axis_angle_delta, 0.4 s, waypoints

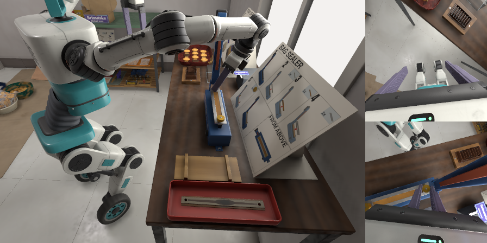R 447 -459 100, -14 36 -92, 94 35 0, 26. L 373 6 210, 0 0 -100, 0 -100 0, 128. Base. Camera -115 -870 504, 51 55 -66, 74 -67 1

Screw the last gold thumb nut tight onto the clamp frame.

right position: -0.2 0.1 0.0; rotation: -0.01 0.00 -1.00 52.0; gripper: 1.6
left position: 0.0 0.0 0.0
base: 0.0 0.0 0.0
